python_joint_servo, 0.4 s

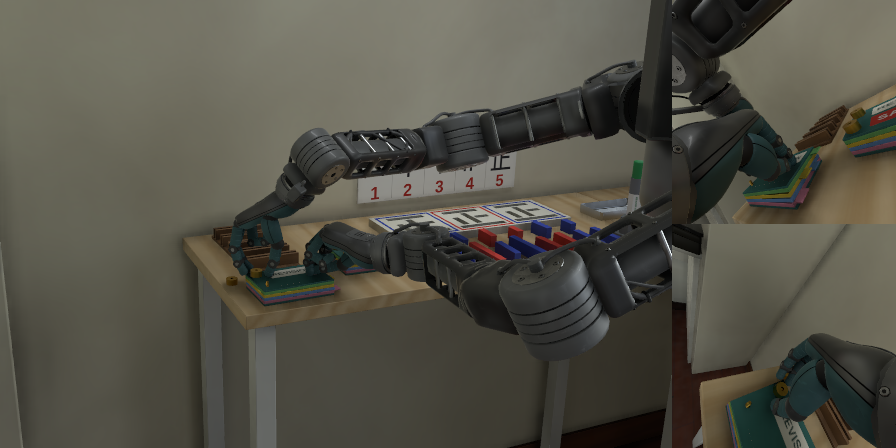R joints 68 21 -69 74 32 -84 72, 692 -119 43, 0 0 -100, 92 -39 0, 27, tips 15 26 124, 24 68 125, 6 67 125, -10 41 64. L joints 62 19 -91 94 -19 -46 90, 594 -129 37, 58 -35 -74, -63 38 -67, 0, tips 16 -48 122, 25 -50 126, 7 -51 126, -10 -41 62. Torso joints 204. Base. Camera 578 1203 541, -1 -95 -30, -100 1 2
right.servo_j([1.192, 0.361, -1.208, 1.296, 0.555, -1.466, 1.254])
right.gripper.move(0.027)
right.move_thumb(0.015, 0.026, 0.124)
right.move_index(0.024, 0.068, 0.125)
right.move_middle(0.006, 0.067, 0.125)
right.move_ring(-0.010, 0.041, 0.064)
left.servo_j([1.088, 0.330, -1.586, 1.648, -0.337, -0.799, 1.570])
left.gripper.move(0.000)
left.move_thumb(0.016, -0.048, 0.122)
left.move_index(0.025, -0.050, 0.126)
left.move_middle(0.007, -0.051, 0.126)
left.move_ring(-0.010, -0.041, 0.062)
torso.move(0.204)
base.move(0.000, 0.000, 0.000)

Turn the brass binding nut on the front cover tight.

right.servo_j([1.193, 0.530, -1.203, 1.338, 0.976, -1.038, 0.405])
right.move_thumb(0.015, 0.025, 0.124)
right.move_index(0.024, 0.069, 0.125)
right.move_middle(0.007, 0.067, 0.125)
right.move_ring(-0.010, 0.041, 0.065)
left.servo_j([1.085, 0.330, -1.590, 1.644, -0.333, -0.799, 1.570])
left.move_thumb(0.015, -0.049, 0.122)
left.move_index(0.022, -0.043, 0.123)
left.move_middle(0.006, -0.045, 0.124)
